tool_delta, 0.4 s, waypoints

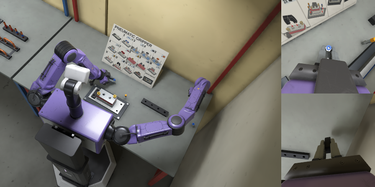R 543 1455 725, 0 100 0, 99 0 -17, 19. L 9 1527 871, 66 74 16, 25 -1 -97, 19. Base. Camera 1547, 12 88 45, 99 -13 0

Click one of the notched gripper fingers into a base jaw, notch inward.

R500500500500500500481 L499500497500500500516 B500500500
